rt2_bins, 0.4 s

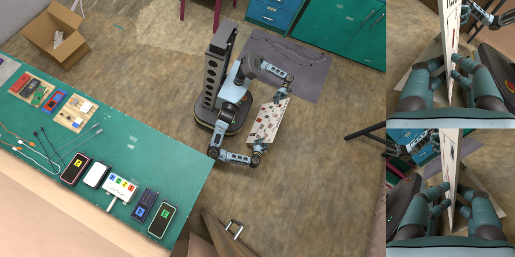R 394 -176 269, 3 95 -30, 87 -17 -47, 0, tips 19 -7 130, 19 7 131, -19 8 131, -19 -6 130. L 402 181 270, -2 -96 -30, -87 -13 47, 0, tips 19 7 130, 19 -7 131, -19 -8 130, -19 6 130. Base. Camera 100 -784 1774, -15 29 -95, 90 43 -1

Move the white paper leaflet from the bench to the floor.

0 130 128 109 128 128 128 255 128 128 128 128 128 128 128 128 128 128 128 128 130 128 109 128 128 128 255 128 128 128 128 128 128 128 128 128 128 128 128 128 128 128
